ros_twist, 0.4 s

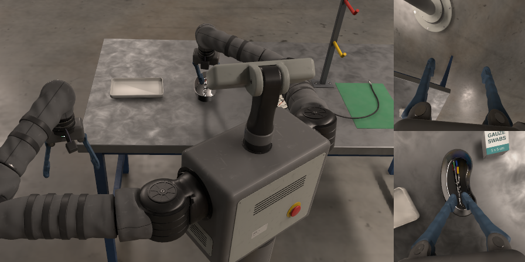R 702 -399 72, 20 -20 -96, -71 -71 0, 13. L 430 300 177, 0 0 -100, 35 94 0, 124. Camera -491 585 1090, 60 -48 -64, -60 -80 4

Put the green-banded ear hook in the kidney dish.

right_twist: {linear: {x: -0.078, y: 0.021, z: 0.137}, angular: {x: 0.39, y: 0.40, z: 0.00}}
right_gripper: {position: 0.060}
left_twist: {linear: {x: 0.000, y: 0.000, z: 0.000}, angular: {x: 0.00, y: 0.00, z: 0.00}}
left_gripper: {position: 0.124}
